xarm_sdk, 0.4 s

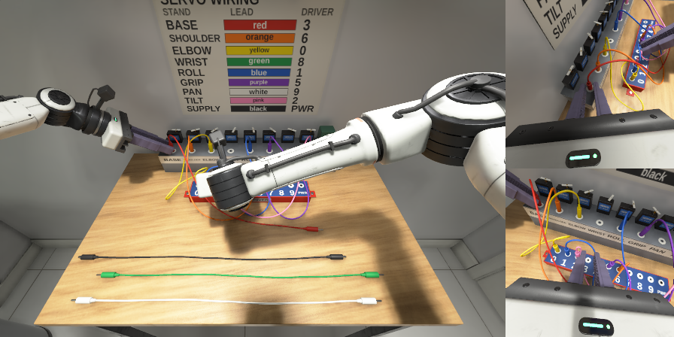R 536 66 872, 70 12 -71, 18 -98 0, 19. L 641 258 895, 34 -62 -71, -88 -47 0, 19. Base. Head 0 46. Camera 151 0 1305, 70 0 -72, 0 -100 0
right.set_servo_cartesian([536.2, 65.6, 871.8, 180.0, -45.0, 10.2])
right.set_gripper_position(125)
left.set_servo_cartesian([640.9, 257.6, 894.6, -179.7, -45.1, -62.0])
left.set_gripper_position(124)
base.move(0.0, 0.0, 0.0)
head.move(0.0, 45.7)

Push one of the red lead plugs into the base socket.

right.set_servo_cartesian([531.8, 65.9, 877.0, 180.0, -44.9, 10.2])
right.set_gripper_position(126)
left.set_servo_cartesian([638.9, 260.7, 900.8, -179.6, -45.1, -62.1])
base.move(-0.1, 0.0, 0.0)
